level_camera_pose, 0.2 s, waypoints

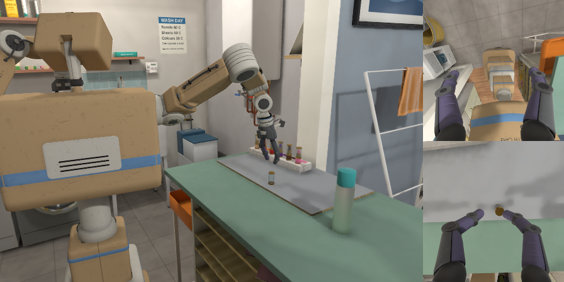R 226 392 1101, 18 98 9, 42 1 -91, 34, tips 0 -26 146, 0 25 147. L -609 216 1228, 0 100 0, 93 0 36, 126, tips 0 75 146, 0 -74 147. Base. Camera 501, -1 27 96, 100 2 0
R556598525518598509542501409034t500500500i500500500 L348554557500600500593500536126t500500500i500500500 B500500500

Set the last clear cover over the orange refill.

R556603521516599507542500409035t500500501
